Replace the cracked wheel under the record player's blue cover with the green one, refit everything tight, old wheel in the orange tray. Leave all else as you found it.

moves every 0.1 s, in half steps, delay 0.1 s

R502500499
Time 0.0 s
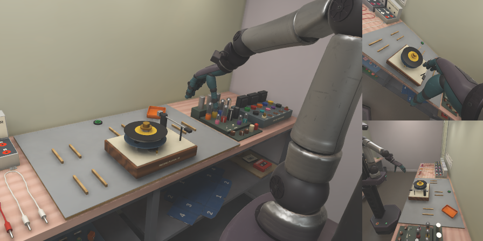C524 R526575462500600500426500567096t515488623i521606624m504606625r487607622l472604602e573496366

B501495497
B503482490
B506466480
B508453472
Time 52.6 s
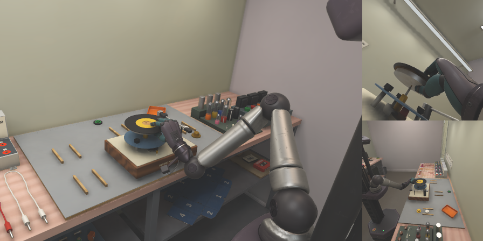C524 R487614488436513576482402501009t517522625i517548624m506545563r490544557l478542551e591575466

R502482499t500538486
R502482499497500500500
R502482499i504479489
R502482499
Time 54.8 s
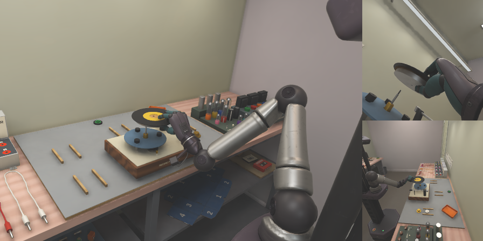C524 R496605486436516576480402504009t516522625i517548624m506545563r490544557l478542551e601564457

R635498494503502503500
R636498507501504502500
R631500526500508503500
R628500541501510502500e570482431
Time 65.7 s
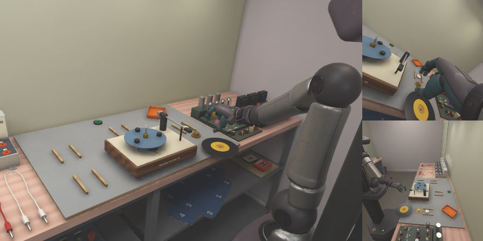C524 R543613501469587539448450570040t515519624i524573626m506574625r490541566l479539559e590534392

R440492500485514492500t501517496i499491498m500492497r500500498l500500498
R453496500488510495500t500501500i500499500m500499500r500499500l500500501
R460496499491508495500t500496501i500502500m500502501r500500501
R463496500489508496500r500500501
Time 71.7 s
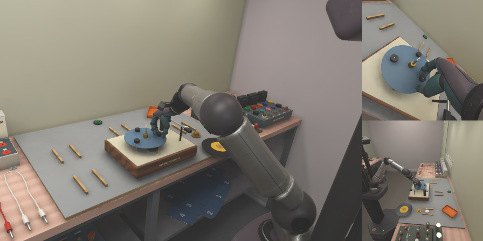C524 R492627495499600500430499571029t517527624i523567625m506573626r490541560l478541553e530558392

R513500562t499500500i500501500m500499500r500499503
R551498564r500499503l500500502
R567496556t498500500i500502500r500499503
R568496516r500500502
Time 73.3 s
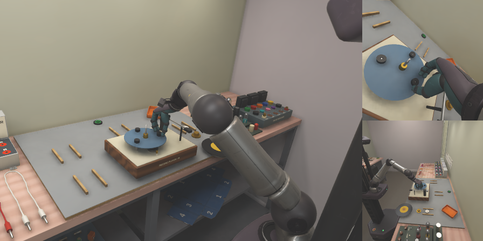C524 R495628506500600500430500571030t519522625i524567625m506567625r490540566l478539560e528561403

R453498406t499501500e509486420
R427500454
R434502505i500490499
R472500547t501500500i500498500m501492498
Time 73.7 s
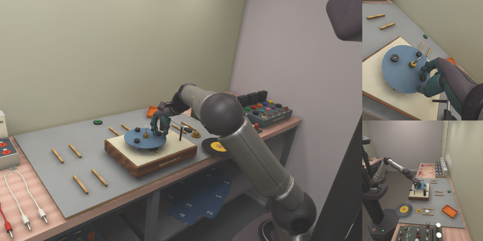C524 R492627494499600500430499571030t514526625i524569626m506574627r490540566l478539560e530558392

R514500564m500498500
R550498563
R567498556m500501500
R568498516t490502499
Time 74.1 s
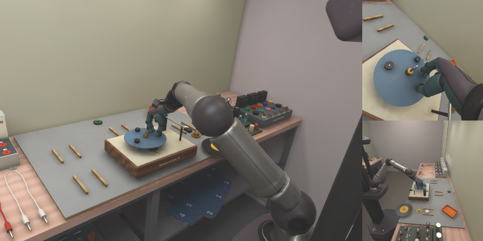C524 R489628502500600499429500570028t524524625i524567626m506567625r490540566l478539560e527562400

R551498465t486509499
R496498414
R452498408t500501500
R429500455
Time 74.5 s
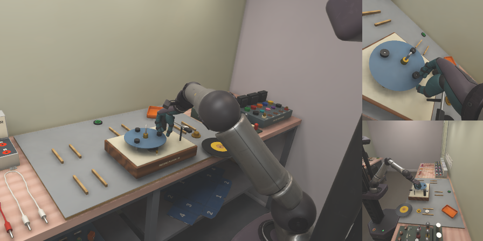C524 R498627500499600500430499571028t514526624i523572626m506567625r490540566l478539560e531558397

R434502505i499490498
R473500549t501500500i500498499m501493498
R514500564m500498500
R550500563
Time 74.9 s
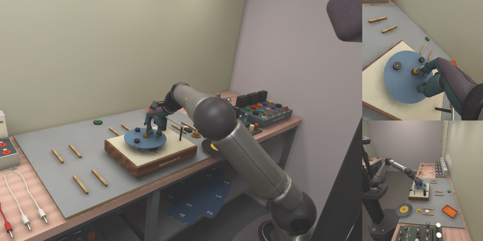C524 R487627497500600500429500571025t515527624i523566625m506568625r490540566l478539560e527561395

R567498556
R568498516t490502499m500501500
R551498465t489508499
R496498414t495504499
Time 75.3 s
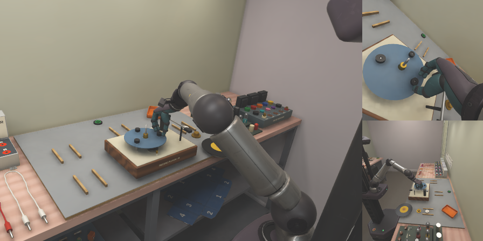C524 R495628506500600500430500571029t518523625i524567625m506567625r490540566l478539560e528561403

R453498406t499501500
R429500455
R434502505t501500500i499491499m501494499
R473500549i500498500m500492498
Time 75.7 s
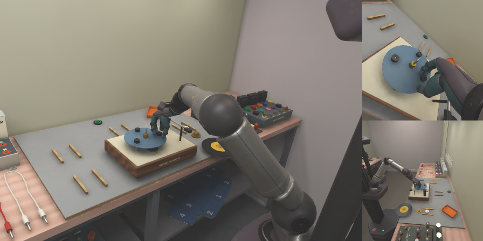C524 R491627494499600500430499571030t514526624i524569625m506573627r490540566l478539560e529559392

R514500564m500498499
R551498564i500501500e510498559
R567498556m500501500
R568498516t490502500m500501501
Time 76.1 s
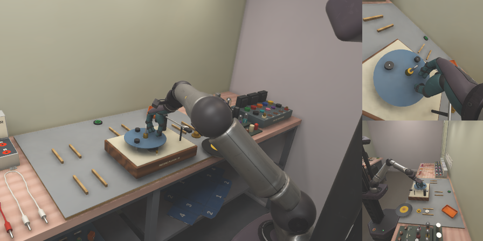C524 R489628502500600499429500570027t524524624i524567625m506567625r490540566l478539560e527562400

R551500465t489509499
R495500413t495505499
R452496408t499501500
R429500455
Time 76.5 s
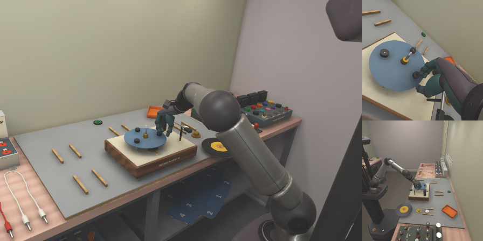C524 R498627500499600500430499571028t515527624i523572626m506568626r490540566l478539560e531558397

R434502505t501499500i500490498
R473500549i500498500m501493498
R514500564m500498499
R549498566
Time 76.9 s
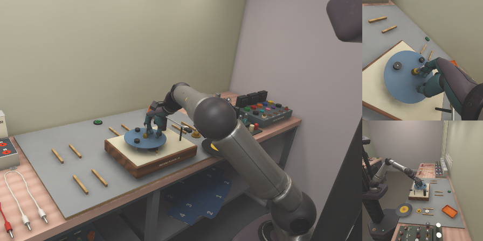C524 R487628497500600500429500571026t515526624i524566625m506568626r490540566l478539560e527561395

R567498556m500501500
R568498516t491503500
R551498465t486510499
R495498413
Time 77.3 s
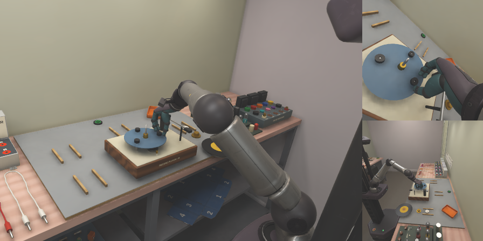C524 R495628506500600500430500571030t517523625i524567625m506567625r490540566l478539560e528561403

R453496406t500501500
R432500456
R435502507i499493499m500492499
R459502535i500499500m500495499
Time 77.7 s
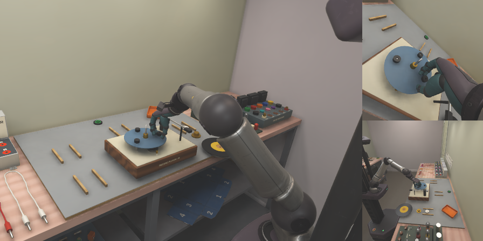C524 R491627494500600500429500571028t514527624i524568626m506572626r490540566l478539560e530558392

R482502528
hold
hold
Rm500501500
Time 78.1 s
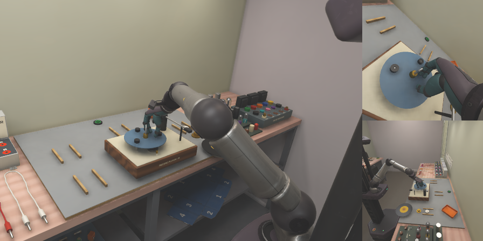C524 R486628498500600500429500571025t515527624i524567626m506567625r490540566l478539560e526562396

hold
hold
R504498502
R506496501
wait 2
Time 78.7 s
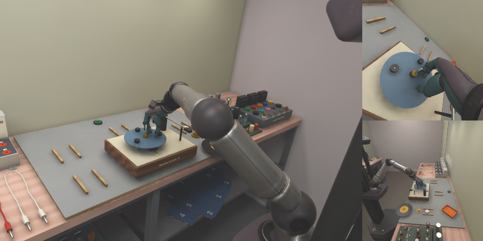C524 R486628498500600500429500571026t515527624i524567626m506568625r490540566l478539560e526562396

hold
hold
R518498519
R535498536
R557500556e514492551
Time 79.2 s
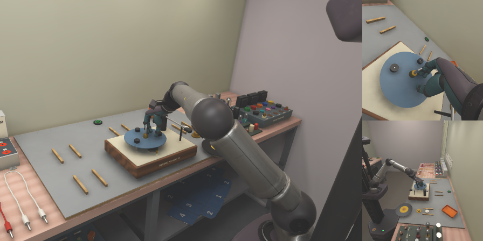C524 R486627498500600500429500571026t515527624i524567626m506568625r490540566l478539560e526562396

R569498557
R569498518t490502499
R546500462t491509498
R494498411t498502499
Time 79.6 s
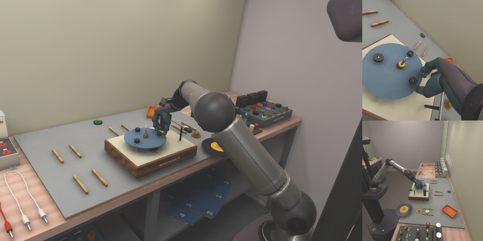C524 R496627506500600500430500571028t516524625i524567626m506568625r490540566l478539560e529560403

R452496408t501500500
R430500457
R437504509i499491498m501493499
R477500553i500498499m500494499
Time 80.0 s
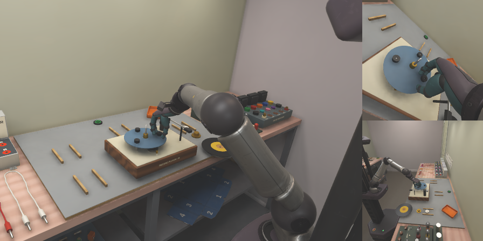C524 R491627494500600500429500571029t515526624i524569626m506572626r490540566l478539560e530558392

R514500564m500499500
R550498563
R567496556
R568498516t491505499
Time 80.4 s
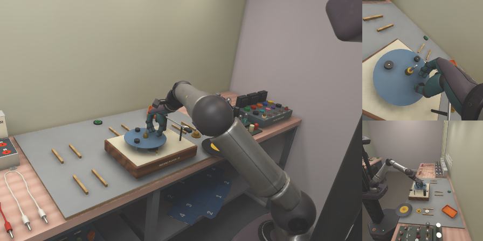C524 R489628502500600499429501570030t523522625i524567625m506567625r490540566l478539560e527561400

R542500460t495508499
R492498410t499502500
R452496408t501500500
R432502456
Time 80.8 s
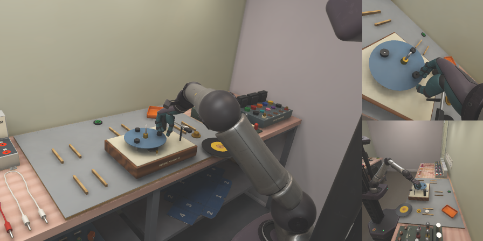C524 R498627500499600500430499571028t514527624i524572626m506567625r490540566l478539560e531558397

R437504509i499492499
R475500552i499499500m500494498
R514500564m500498499
R550498563i500501500
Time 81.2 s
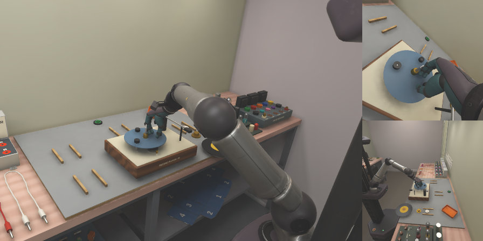C524 R487627498500600500429500571026t515526624i524566625m506568625r490540566l478539560e527561395

R565498555m500501500
R545498520t490504500m500501501
R504500471t494504499i500495500m500495500
R482496447500506500500t499503499i500499500m500499500
